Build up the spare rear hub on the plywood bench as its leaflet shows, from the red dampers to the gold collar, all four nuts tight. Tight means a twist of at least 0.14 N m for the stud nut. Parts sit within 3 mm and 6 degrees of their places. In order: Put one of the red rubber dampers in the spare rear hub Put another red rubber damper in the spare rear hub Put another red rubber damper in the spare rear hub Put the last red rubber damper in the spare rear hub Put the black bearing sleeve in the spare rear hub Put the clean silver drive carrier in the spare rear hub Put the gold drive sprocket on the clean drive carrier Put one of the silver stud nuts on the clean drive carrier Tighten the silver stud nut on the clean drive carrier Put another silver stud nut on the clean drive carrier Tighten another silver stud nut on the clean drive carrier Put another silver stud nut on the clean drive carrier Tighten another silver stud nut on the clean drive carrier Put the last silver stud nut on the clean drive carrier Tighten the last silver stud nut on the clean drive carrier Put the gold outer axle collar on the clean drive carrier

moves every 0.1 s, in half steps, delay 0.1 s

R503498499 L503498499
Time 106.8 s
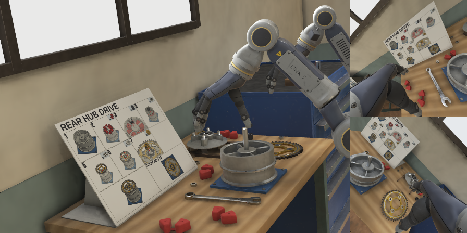C513 R582582623500600500405500532096t515488623i521606624m504606625r487607622l472604602e641598611 L521580535500600500595500468096t515512623i521394624m504394625r487393622l472396602e591588510

B504502500
B513507501
B525514501
B535521501
B543525502
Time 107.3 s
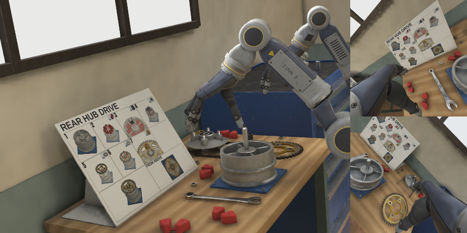C513 R575581621500600500405500532096t515488623i521606624m504606625r487607622l472604602e635598610 L514579533500600500595500468096t515512623i521394624m504394625r487393622l472396602e585588508

B547527502
R501500498 B546526502
B540523502
L510494501 B532518501
B522512501
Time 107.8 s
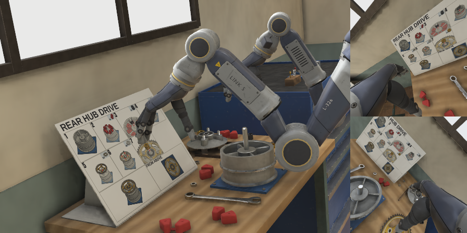C513 R545582614501600500405501531096t515488623i521606624m504606625r487607622l472604602e607598604 L485580526501600500595499469096t515512623i521394624m504394625r487393622l472396602e558588502

B510505500
hold
hold
hold
hold
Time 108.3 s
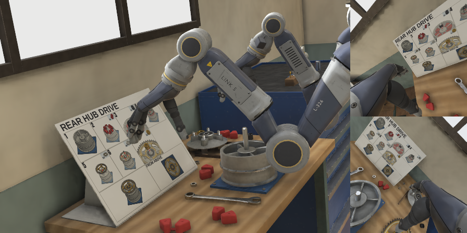C513 R543582614500600500405500531096t515488623i521606624m504606625r487607622l472604602e601598603 L482579526500600500595500469096t515512623i521394624m504394625r487393622l472396602e552588501

hold
hold
hold
hold
hold
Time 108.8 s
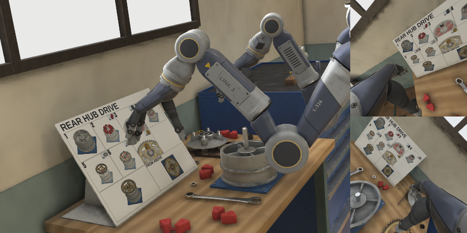C513 R541582614500600500405500531096t515488623i521606624m504606625r487607622l472604602e601598603 L481580525500600500595500469096t515512623i521394624m504394625r487393622l472396602e551588501

hold
Li499500500m500505500r500501500
Li497500500m500529496r500518501l500505503
Li496500500m501553477r501547490l503533506
Li495500500m502552460r502562461l507560489
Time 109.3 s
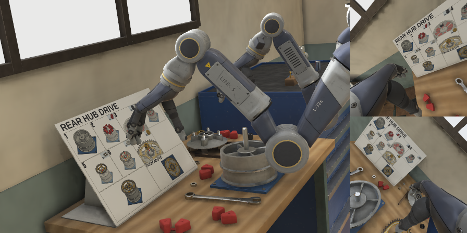C513 R541582614500600500405500531096t515488623i521606624m504606625r487607622l472604602e601598603 L481580525500600500595500469093t515512623i519394624m504414623r488405623l472399604e551588501

Lm502530456r502543450l507557460
Lm501510472r501517458l502528455
Lm500501489l501505473
Lm500501497r501500494l501499492
Lr501500498l501500498
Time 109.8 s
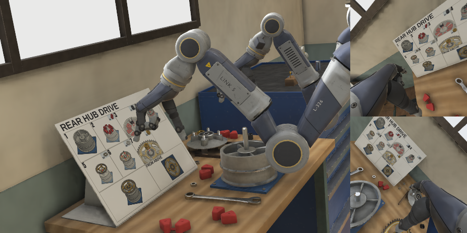C513 R542582614500600500405500531096t515488623i521606624m504606625r487607622l472604602e601598603 L481580525500600500595500469072t515512623i515395624m506456575r489460567l478461564e551588501

Ll501500498
L505506498500502500500t500493502i500513502r500500499l500499497
L508520494497508501500t500488502i500517502
L513540487495516502500t500489501i500515501
L518562483492524504500t500489500i500511500l500500499
L520578477490528505500t500491500i500511500
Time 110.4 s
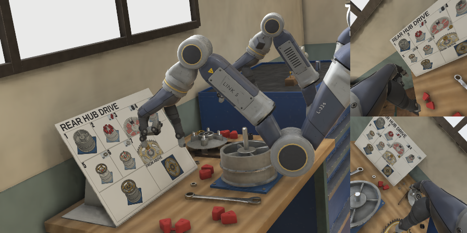C513 R542582614500600500405500531096t515488623i521606624m504606625r487607622l472604602e601598603 L483584524499600498593500463053t515502625i515411626m506457575r490460566l479461560e555591499

L523588476489530507500t500490500i500511500
L525592477492530506500t500490500i500511500
L524588479492528506500t500491500i500505500
L519574481494524506500t500491500i500506500
L513554487496516505500t500491500
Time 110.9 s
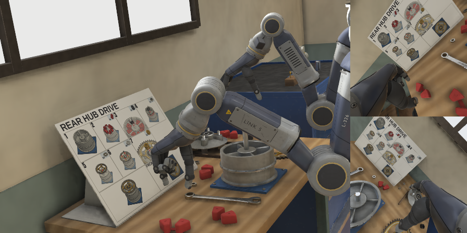C513 R542582614500600500405500531096t515488623i521606624m504606625r487607622l472604602e601598603 L488608518493599490580500439030t515487625i515426626m506457574r490460566l479461560e572601493

L509534492497510503500t500499499i500505499
Lt501489498i502514497m500500498r500500498l500500498
L503502499t500498500i500501500m500499500r499500500l501500500
Lt501489498i501508498m500500499r500500499l500500499
Lt499501500i498493501m500500501r500500501l500500501
